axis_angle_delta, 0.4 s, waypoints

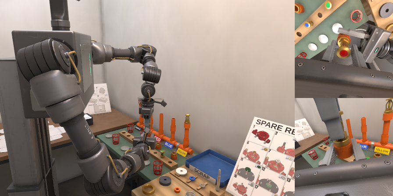R 402 207 185, 31 95 0, 95 -31 0, 37. L 398 197 233, 0 0 -100, -30 -96 0, 38. Base. Camera 268 -837 668, 12 96 -25, 99 -12 1

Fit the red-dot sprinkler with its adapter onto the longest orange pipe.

right position: 0.0 0.0 0.0; rotation: 0.44 -0.28 -0.85 0.1; gripper: 3.1
left position: 0.0 0.0 0.0; rotation: 0.00 0.04 -1.00 0.5; gripper: 0.0
base: 0.0 0.0 0.0
